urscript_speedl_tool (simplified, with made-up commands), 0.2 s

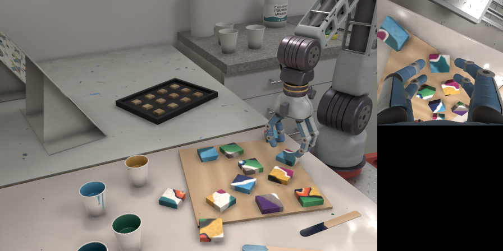R 245 531 875, -1 100 0, 69 0 -72, 57, tips 18 -37 147, 18 36 147, -18 36 147, -18 -36 147. Camera 1484, -2 47 88, 100 5 0

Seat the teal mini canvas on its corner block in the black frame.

speedl(in_tool([0.001, 0.001, 0.077, -0.01, 0.01, 0.02]), a=5)
rq_move(138)
set_thumb([0.000, 0.000, 0.000])
set_index([0.000, 0.000, 0.000])
set_middle([0.000, 0.000, 0.000])
set_ring([0.000, 0.000, 0.000])
